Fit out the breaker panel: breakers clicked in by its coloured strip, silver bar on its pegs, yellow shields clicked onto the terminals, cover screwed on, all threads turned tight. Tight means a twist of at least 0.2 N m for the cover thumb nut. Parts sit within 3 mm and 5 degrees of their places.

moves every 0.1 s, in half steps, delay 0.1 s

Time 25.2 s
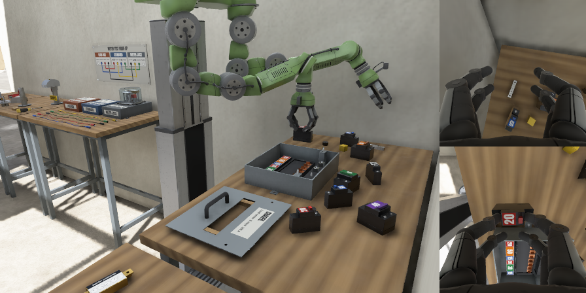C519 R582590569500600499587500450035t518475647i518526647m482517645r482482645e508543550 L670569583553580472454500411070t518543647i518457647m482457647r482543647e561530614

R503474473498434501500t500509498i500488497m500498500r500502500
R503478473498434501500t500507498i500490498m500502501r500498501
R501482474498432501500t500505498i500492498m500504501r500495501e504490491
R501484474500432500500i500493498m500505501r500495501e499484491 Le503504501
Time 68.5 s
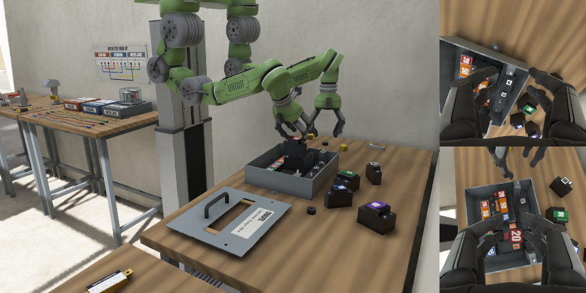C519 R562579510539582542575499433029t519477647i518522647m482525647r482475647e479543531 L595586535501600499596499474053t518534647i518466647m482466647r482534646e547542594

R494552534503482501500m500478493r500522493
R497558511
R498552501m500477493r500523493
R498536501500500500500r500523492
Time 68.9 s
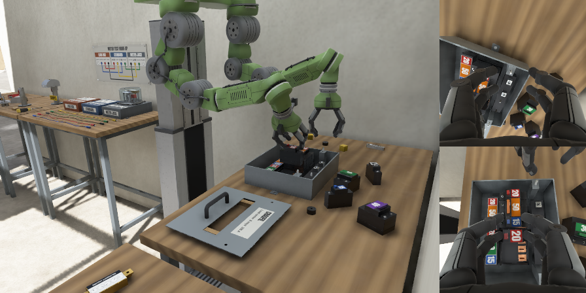C519 R561590516533582547582500442029t519477647i518522647m482525647r482475647e478546532 L595586535501600499596499474053t518534647i518466647m482466647r482534646e547542594

R497518502m500477492r500524492
Rm500476492
hold
Rm500475491r500525491
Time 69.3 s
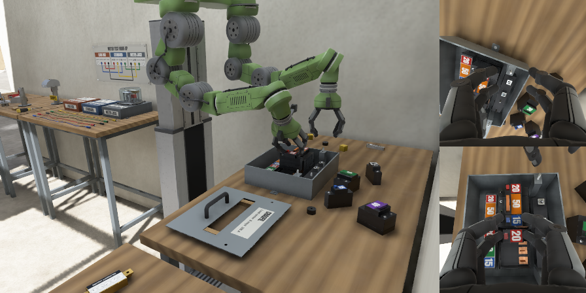C519 R561594516533582547582500442029t519477647i518522647m482525647r482475647e478548533 L595586535501600499596499474053t518534647i518466647m482466647r482534646e547542594

R501498502
R506500506498500501500
R508500509m500474491r500526491
R505500509m500474490
R500502504
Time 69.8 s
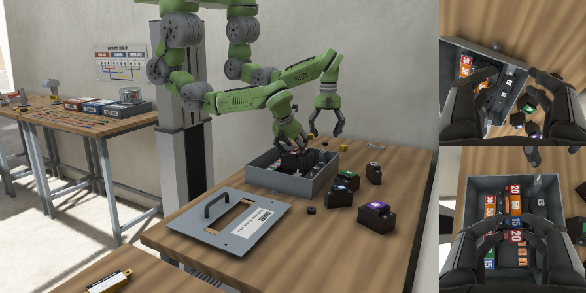C519 R562594517533582546582500442029t519477647i518522647m482525647r482475647e479548533 L595586535501600499596499474053t518534647i518466647m482466647r482534646e547542594

R498510501m500473490r500527490
R498514501
R498510501m500472490
Rm500472489r500528490
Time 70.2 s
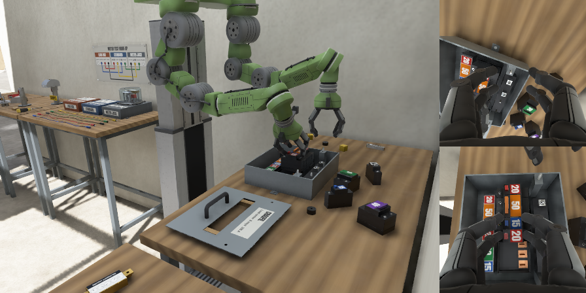C519 R563597518533582546582500442029t519477647i518522647m482525647r482475647e479549533 L595586535501600499596499474053t518534647i518466647m482466647r482534646e547542594

hold
Rm500471489r500529489
R498500501
R499506503m500471488
R499510503m500470488
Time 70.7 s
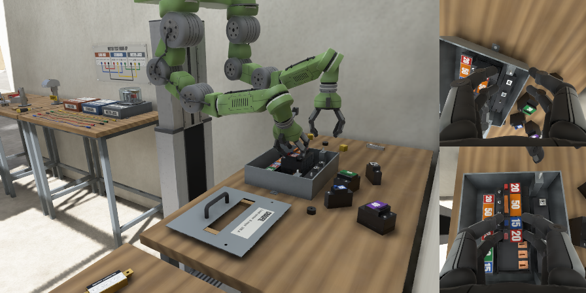C519 R563597518533582546582500442029t519477647i518522647m482525647r482475647e479550533 L595586535501600499596499474053t518534647i518466647m482466647r482534646e547542594

R499512503r500530488
R499518503m500470488
R499524503r500531488
R498528504m500470488
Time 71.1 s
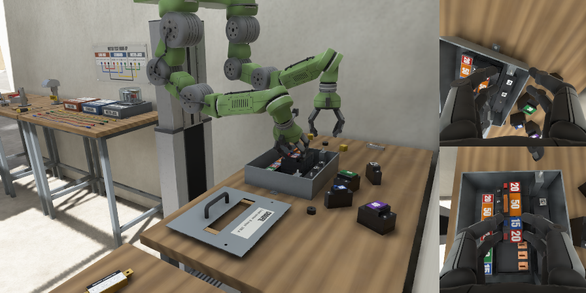C519 R563598518533582546582499442029t519477647i518522647m482524647r482475647e479550532 L595586535501600498596499474053t518534647i518466647m482466647r482534646e547542594

Rm500470488r500532488
Rr500533488
R498518504m500469488
R498508504r500534488
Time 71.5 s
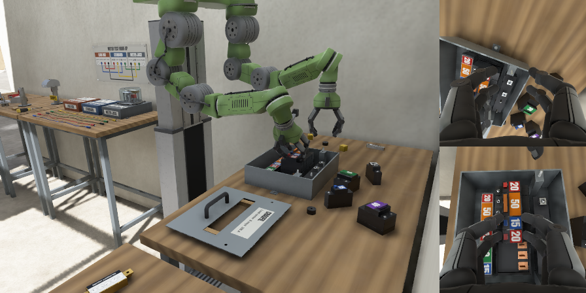C519 R563599518533582546582499442029t519477647i518522647m482524646r482474646e479550532 L595586535501600498596499474053t518534647i518466647m482466647r482534646e547542594

R497502502r500534488
R497496502r500535488
R497492502m500469488r500535487
R497492502
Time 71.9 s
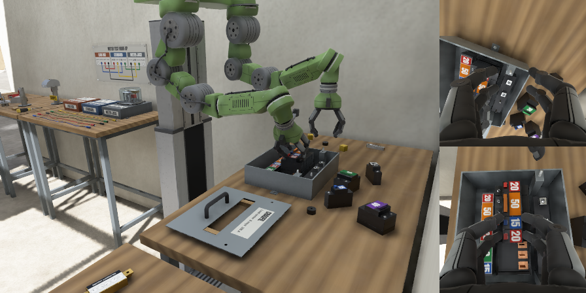C519 R563598517532583546582500442029t519477647i518522647m482524647r482475647e479550532 L595586535500600499596499474053t518534647i518466647m482466647r482534646e547543594

R498492501m500467487r500535486
hold
Rm500466486r500535485
Rm500466485
Rt500498500i500503500m500467486r500533485 L499498498499498498500t500503500i500498500m500497500r500503500
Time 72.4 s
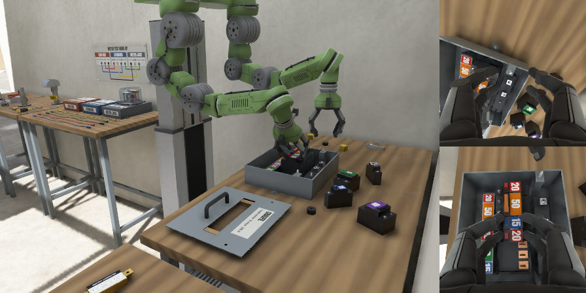C519 R563598517533582547582500442029t519477647i518522647m482525647r482476648e479550533 L595586535501600499596499474053t518534647i518466647m482466647r482534646e547542594

R499496503t500492500i500508500m500473488r500527487 L499500479500490500500t500508500i500492500m500491500r500509500
Rt500489500i500511500m500477489r500522488 L501502455500480500500t500514500i500487500m500486500r500514500
R498498501m500479489r500520489 L507500429500466500500t500513500i500486500m500486500r500514500
Rm500480490r500519490 L509496409500452500500
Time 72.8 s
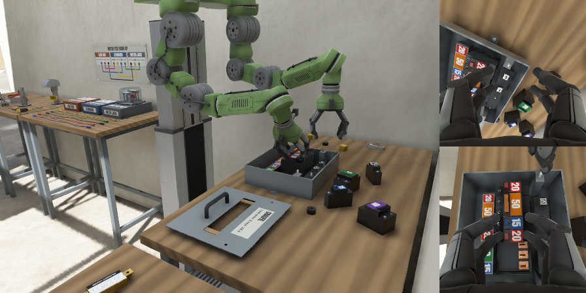C519 R563598518533582546582500442046t519469647i518530647m482526647r482476646e479550533 L596587528501600499599499485072t518545647i518457647m482456647r482544647e549541590

R498494501m500482491r500517491 L508492395500440500500t500504500
R498490501m500484493r500516493 L507494391498434501500
R497472499m500485494r500515494 L507498391497432499500
R496450498m500487495r500513495 L507506394499434498500
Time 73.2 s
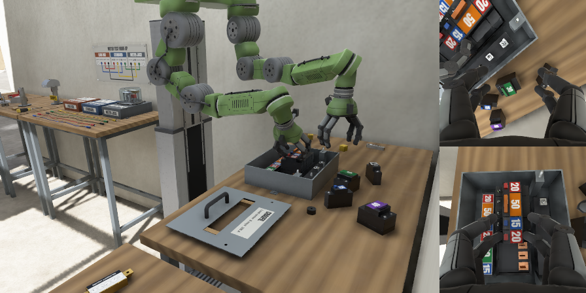C519 R563598518533582547582500442051t519466647i518533647m482525644r482475645e478550533 L598586505499600500596500529084t518550647i518450647m482450647r482550646e556531572

R488446491499504503500m500498499r500510496 L505524414499446498500
R482450478498510504500m500516506r500493503 L505542439497460499500
R474460448498518504500m500519506r500483506 L504548467496476498500
R463472422498524504500m500516505r500482506 L501542490496488498500
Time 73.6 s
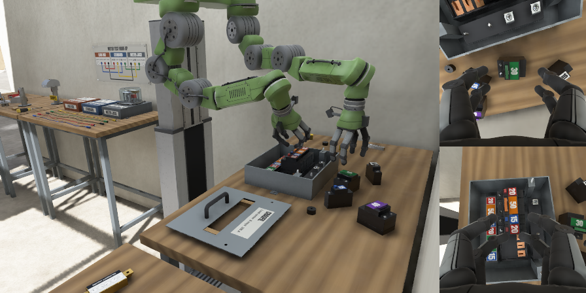C519 R561586513535583543578499438051t519466647i518534647m482522644r482482642e478545533 L599593488499600501579500562085t518550647i518450647m482450647r482550646e562520555

R452486412498528504500r500487503e499490491 L499526503e501530502
R448494412498530504500 L500508504
R444498413497532502500m500501500
R439500413498534501500
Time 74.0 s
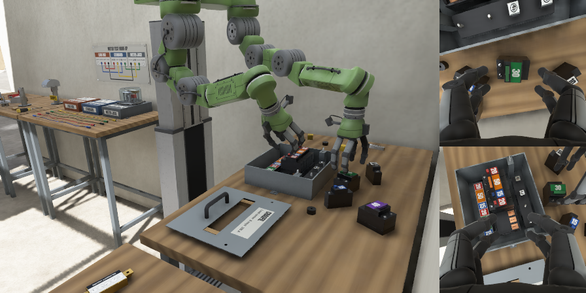C519 R551583493542584534563500422051t519466647i518534647m482533647r482467647e476543531 L600598487500600500577500564085t518550647i518450647m482450647r482550646e562524554

R438504416500536500500
R438506416499534498500
R440506422499532498500
R441502428499530498500
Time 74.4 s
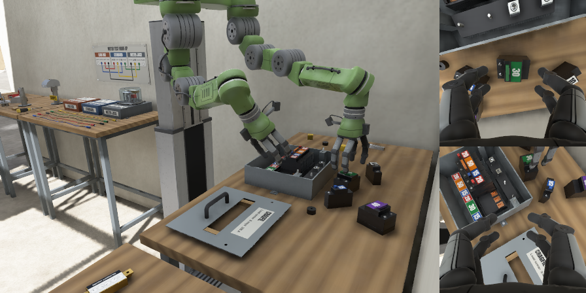C519 R538584473550583523541500409051t519466647i518534647m482533647r482466647e474543529 L600598487500600500577500564085t518550647i518450647m482450647r482550646e562524554

R446500441499524498500
R452500454500520500500
R463500466500514500500
R476498475500508500500
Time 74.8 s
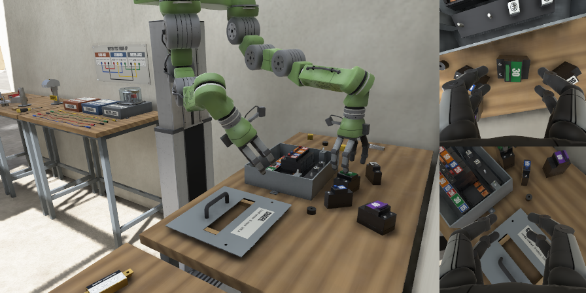C519 R527584460555583514525500403051t519466647i518534647m482534647r482466647e472543526 L600598487500600500577500564085t518550647i518450647m482450647r482550646e562524554

R488498488500504500500
hold
hold
hold
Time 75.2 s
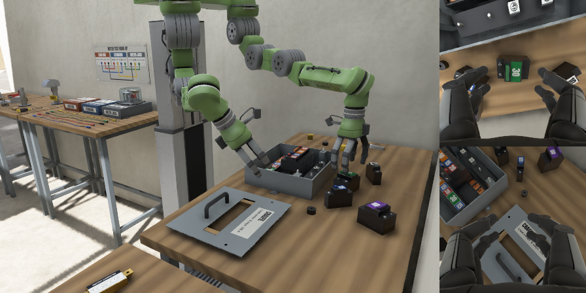C519 R524584457555582513522500403051t519466647i518534647m482534647r482466647e472542524 L600598487500600500577500564085t518550647i518450647m482450647r482550646e562524554

R499498503
hold
R499498503 L499498505
hold
hold
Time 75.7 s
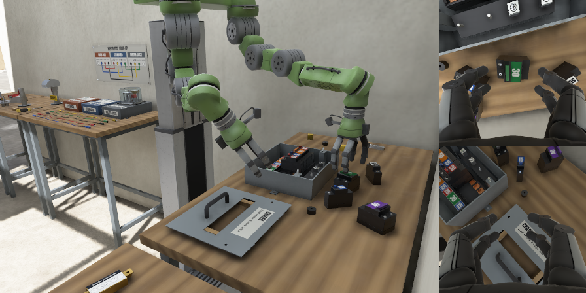C519 R524584457555582513522500403051t519466647i518534647m482534647r482466647e472542524 L600598487500600500577500564085t518550647i518450647m482450647r482550646e562524554

hold
L497512507500502500500t500492500i500505500m500505500r500494500
L496526509t500487500i500511500m500511500r500488500
L498532508498502501500t500487500i500511500m500511500r500488500
L500528504t500493500i500512500m500512500r500488500
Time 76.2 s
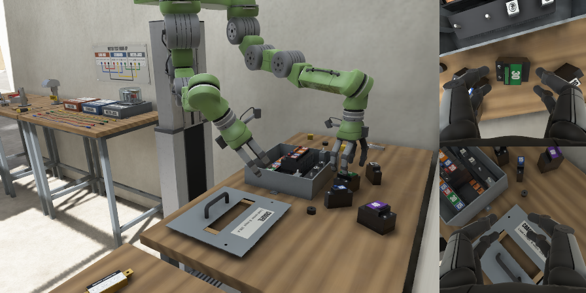C519 R525584458555582513522500403051t519466647i518534647m482534647r482466647e472542524 L599601488500600500577500563074t518544647i518454647m482454647r482545646e562525555

L500520504t500493500i500512500m500512500r500488500
L498514504t500490500i500512500m500512500r500488500
Lt500488500i500512500m500512500r500488500
Lt500497499i500504499m500504499r500496499
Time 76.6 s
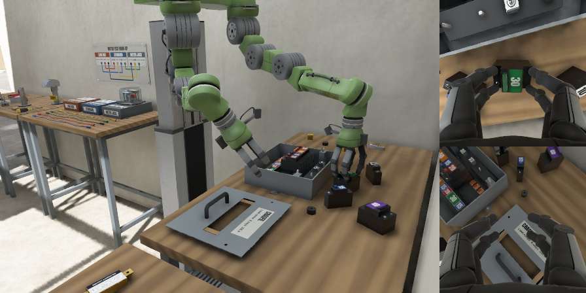C519 R525584457555582513522500403051t519466647i518534647m482534647r482466647e472542524 L599606488500600500578500563048t518532647i518468647m482468647r482531647e562527554

Lt500490497i500516496m500516496r500485496
L500498504t500483494i500526490m500526490r500474491
Lt500477492i500533486m500533486r500467486
hold
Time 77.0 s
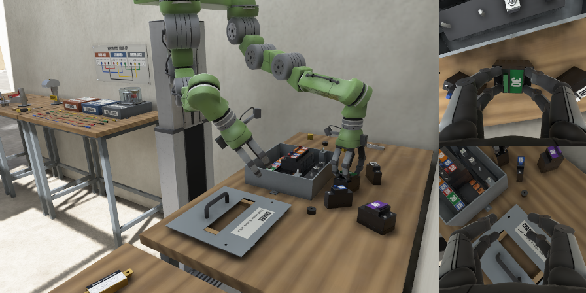C519 R524584457555582513522500403051t519466647i518534647m482534647r482466647e472542524 L599606488500600500578500563035t518526646i518475646m482475646r482526646e562527554

hold
hold
L498490504
L498482504
L498472504500500500500
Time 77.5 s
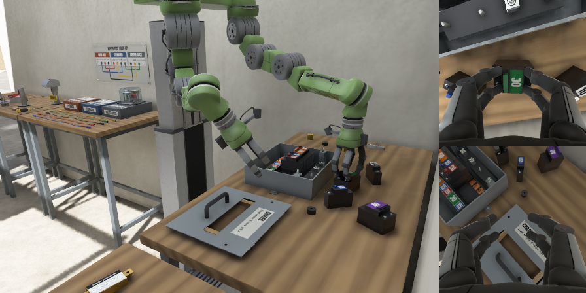C519 R525584457555582513522500403051t519466647i518534647m482534647r482466647e472542524 L599605488500600500578500563034t518525646i518475646m482475646r482525646e562527554

L498464504
L499458505
L499458505
L500472504
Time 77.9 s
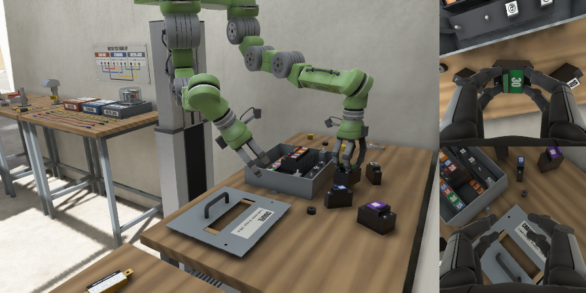C519 R525584457555582513522500403051t519466647i518534647m482534647r482466647e472542524 L599598488500600500578500563034t518525646i518475646m482475646r482525646e562526555

hold
hold
hold
L496472505500508500500
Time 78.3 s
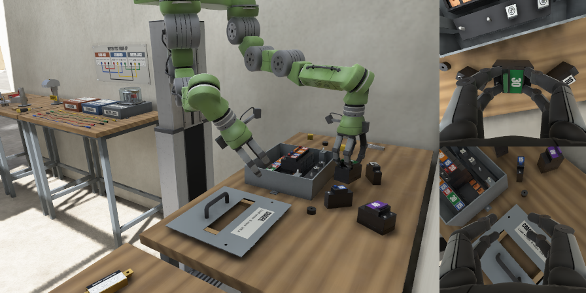C519 R525584457555582513522500403051t519466647i518534647m482534647r482466647e472542524 L600596488500600500578500563034t518525646i518475646m482475646r482525646e562524555

L486446508500518500500
L465434516500534500500
L446440527500548500500
L432452534500558500500
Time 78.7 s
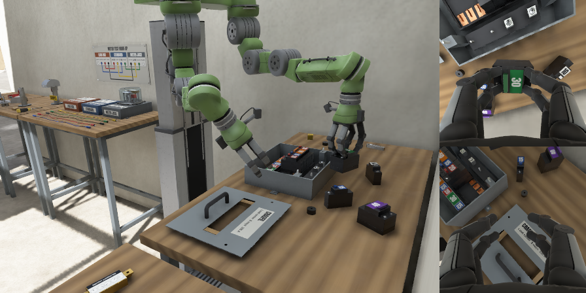C519 R525584457555582513522500403051t519466647i518534647m482534647r482466647e472542524 L595586490500600500588500547034t518525646i518475646m482475646r482525646e559524558

L425466535501562502500
L424476533501564502500
L424484533501566502500
L423490534501564502500e459528533
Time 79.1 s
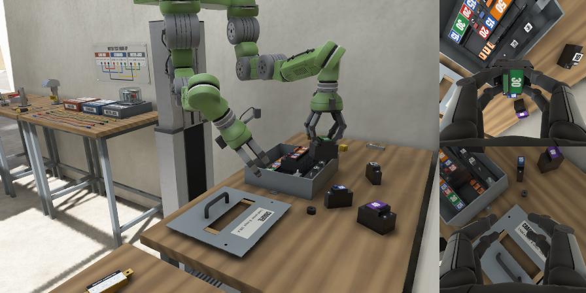C519 R524584458555582513522500403051t519466647i518534647m482534647r482466647e472542524 L579579496500600499600500503034t518525646i518475646m482475646r482525646e550528566

L421496535501564502500
L416504538503564501500
L413512538503560501500
L436532529501544502500
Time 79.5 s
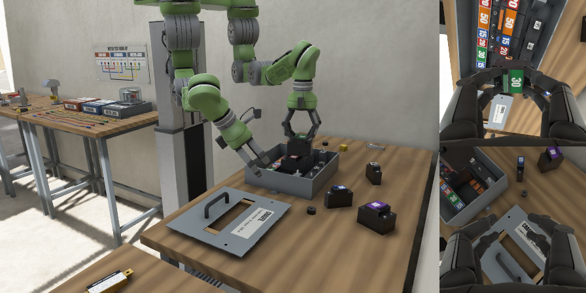C519 R525584457555582513522500403051t519466647i518534647m482534647r482466647e472543524 L562579504500600500590500457034t518525646i518475646m482475646r482525646e541535574

L464550517501524502500
L485560509501510502500
L498560504
L501548502
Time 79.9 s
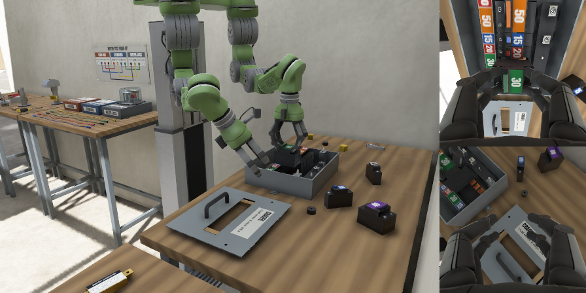C519 R524584458555582513522500403051t519466647i518534647m482534647r482466647e472543524 L555590507499600500582501443034t518525646i518475646m482475646r482525646e536542579

L499532503
L498516504
hold
hold
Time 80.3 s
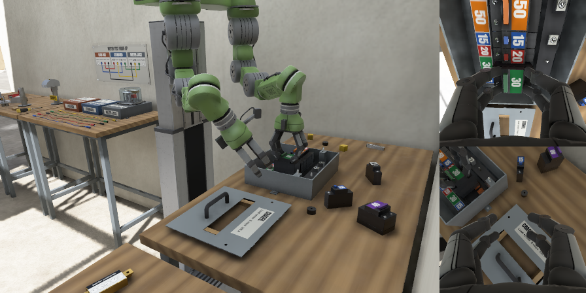C519 R525584457555582513522500403051t519466647i518534647m482534647r482466647e472543524 L555597506499600501582501443034t518525646i518475646m482475646r482525646e536546580

hold
hold
hold
hold
hold
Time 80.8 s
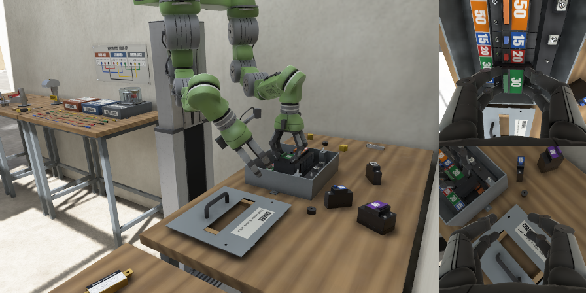C519 R525584457555582513522500403051t519466647i518534647m482534647r482466647e472543524 L555597506499600500582501443034t518525646i518475646m482475646r482525646e536546580

L499496503
hold
L501498502
hold
L500498504t500471487i500542478m500542478r500458478
L503500510t500469485i500544476m500544476r500456476
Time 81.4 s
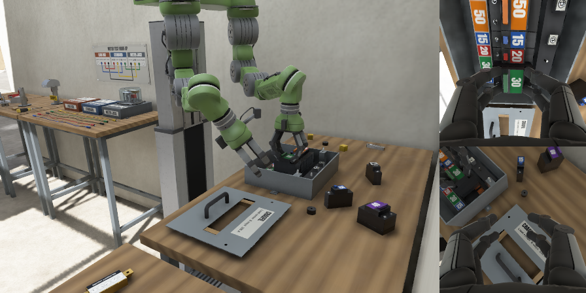C519 R525584457555582513522500403051t519466647i518534647m482534647r482466647e472543524 L555597506499600500582501443034t518525646i518475646m482475646r482525646e536546580

L503500510r500455475
L501502506r500456476
L499506503
L499512503
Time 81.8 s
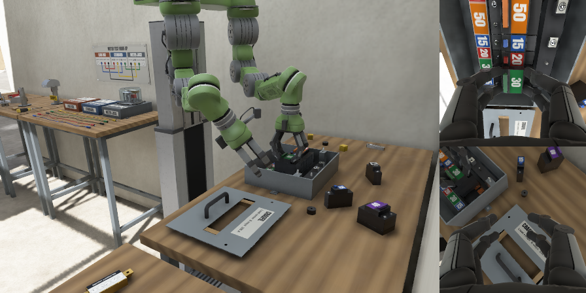C519 R525584458555582513522500403051t519466647i518534647m482534647r482466647e472543524 L556598507499600500582501443033t518524645i518475646m482475646r482524646e536547581

L499512503
L499506503497500499500
hold
hold
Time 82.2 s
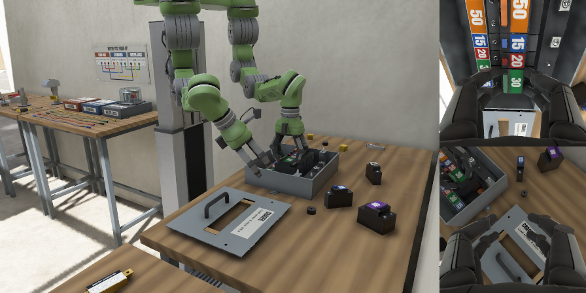C519 R525584457555582513522500403051t519466647i518534647m482534647r482466647e472543524 L556600507499600500582500443033t518524645i518475646m482475646r482524646e536548581

hold
hold
L499504503
L499512503
L499518503
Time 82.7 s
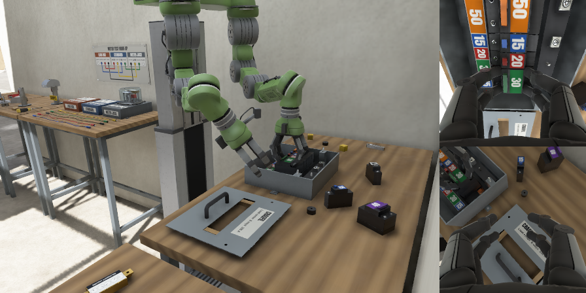C519 R524584458555582513522500403051t519466647i518534647m482534647r482466647e472543524 L556601507499600499582500442033t518524645i518475646m482475646r482524646e536549582

L499526503i500545475m500545475r500455475
L500532504t500469485i500546474m500546474r500455474
L499534503
L499536503503500501500t500468484i500547473m500547473r500454473
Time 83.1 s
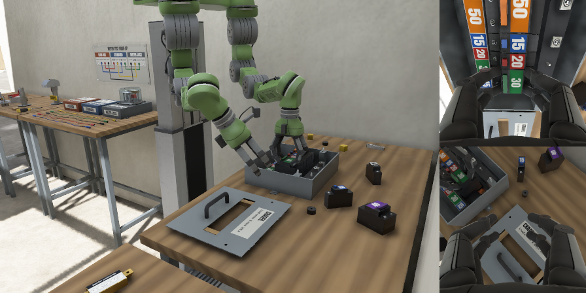C519 R524583458555582513522500403051t519466647i518534647m482534647r482466647e472543524 L556601507500600498582499443033t519524645i518475645m482475646r482524645e536549581

L499534503
R502502496500500500500 L499524503t500467483i500548471m500548471r500453471
L499514503t500466483i500549471m500549471r500452471
L499506503i500549470m500549470r500451470
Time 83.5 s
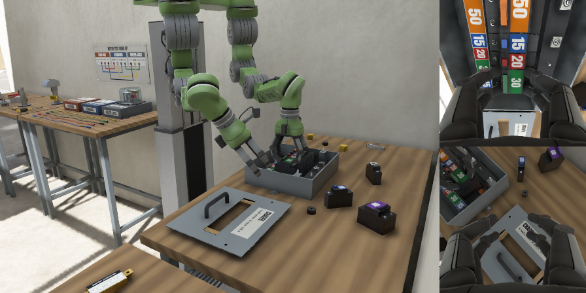C519 R524584458555582512522500403051t519466647i518534647m482534647r482466647e472543524 L556601507500600499582500442033t519524645i518475645m482475645r482524645e536549581

R502498499 L499500503t500465482m500550469
L499496503
L499494503
Lt500466483i500549470m500549470r500452470
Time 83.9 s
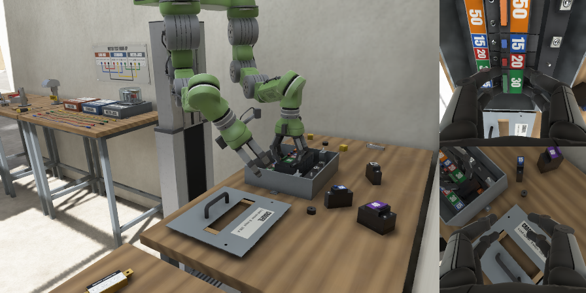C519 R525584457555582513522500403051t519466647i518534647m482534647r482466647e472543524 L556601507499600500582501442033t519524645i518475645m482475646r482524645e536549581

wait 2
L499496503t500482493i500528489m500528489r500472489
L499498503t500499500i500501500m500501500r500499500
L499500503t500501500i500499500m500499500r500501500
Lt500501500i500499500m500499500r500501500
L499500503t500501500i500499500m500499500r500501500
L499496503t500502500i500499500m500499500r500501500
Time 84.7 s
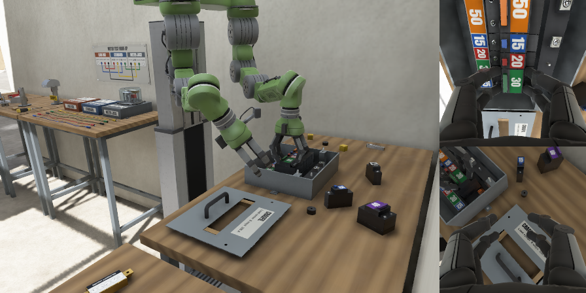C519 R524584458555582513522500403051t519466647i518534647m482534647r482466647e472543524 L556601507499600499582500442038t519527645i518473646m482473646r482527646e536548581

L499476503t500510500i500491500m500491500r500510500
L501456502500498500500t500516501i500484500m500483500r500516500
L505454497497480499500t500519501i500481500m500481500r500519500
L510462489495460499500t500515501i500484500m500484500r500516500
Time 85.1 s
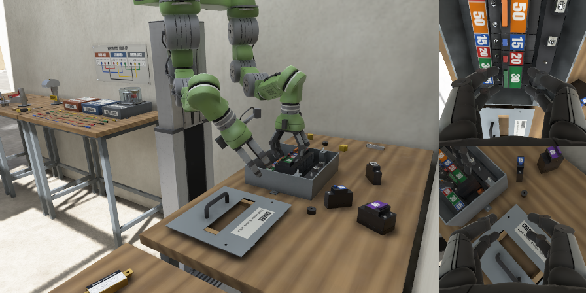C519 R525584457555582513522500403051t519466647i518534647m482534647r482466647e472543524 L556596507499600499582500443055t519536646i518465646m482465646r482534646e536546581

L514472480491446501500m500491500
L517480474489438502500
L519488473490434503500
L519490473489434504500
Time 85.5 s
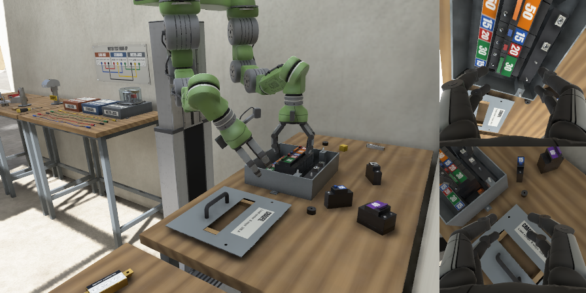C519 R524584458555582513522500403051t519466647i518534647m482534647r482466647e472543524 L559590502500600494598498478084t519550647i518450646m482450647r482550646e537542579

L518492475489434504500
L516494476488434507500
L516494476488436507500
L516494479488436507500
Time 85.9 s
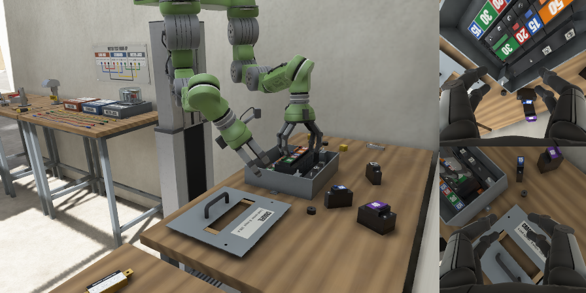C519 R525584457555582513522500403051t519466647i518534647m482534647r482466647e472543524 L563588496501599486596503528085t519551647i518450646m482450647r482550646e539540577

L516496479487434510500
L516496476487436513500
L515496477487436513500
L516496479487436513500
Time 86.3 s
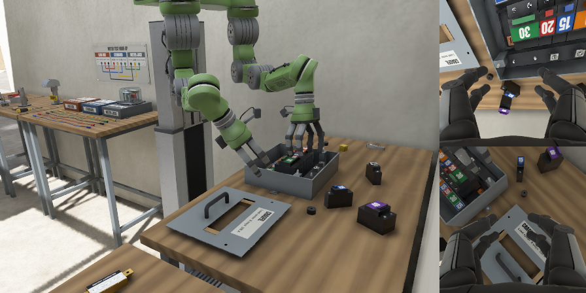C519 R524584457555582513522500403051t519466647i518534647m482534647r482466647e472543524 L566588490502598479571513569085t519551647i518450646m482450647r482550646e541538576

L514498480486436515500
L514498480487436517500
L516496479487438517500
L516498479485438518500
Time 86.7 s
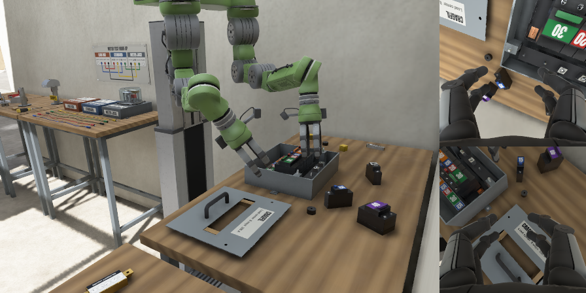C519 R524584457555582513522500403051t519466647i518534647m482534647r482466647e472543524 L570587484504596471528527592085t519551647i518450646m482450647r482550646e542537575

L516498479486438520500
L516498479486438520500
L516498479485438523500
L514500480484440524500
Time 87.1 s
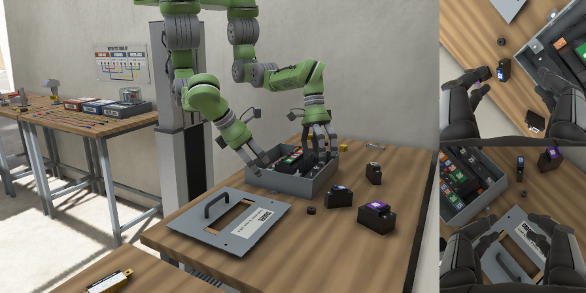C519 R525584457555582513522500403051t519466647i518534647m482534647r482466647e472543524 L573587479506593464478536591085t519551647i518450646m482450647r482550646e543536574

L515500477485440525500
L516500476485440525500
L516500476486440527500
L516502476484442528500
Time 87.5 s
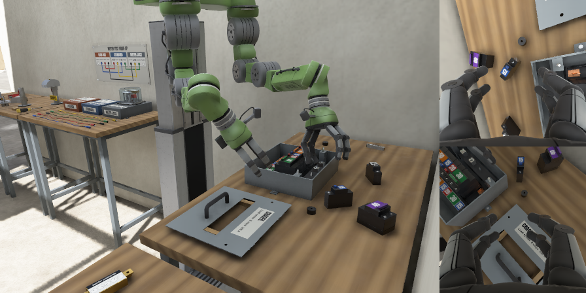C519 R524584457555582513522500403051t519466647i518534647m482534647r482466647e472543524 L577587473506590457434536566085t519551647i518450646m482450647r482550646e545536572

L518502475482442529500
L518504475483442531500
L517504474483444531500
L517506474485448530500
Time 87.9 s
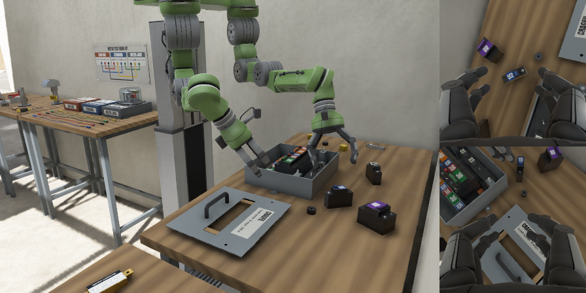C519 R524584457555582513522500403051t519466647i518534647m482534647r482466647e472543524 L581588466507586450406523526085t519551647i518450646m482450647r482550646e547535570

L518510475486454527500
L514516480488462523500
L508524490493476516500
L502528499495488508500
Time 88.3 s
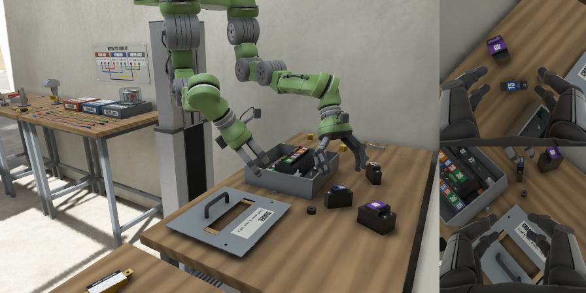C519 R525584457555582513522500403051t519466647i518534647m482534647r482466647e472543524 L585591460509583444401503490085t519551647i518450646m482450647r482550646e549534566

L499518503
L499506505
hold
L499498503
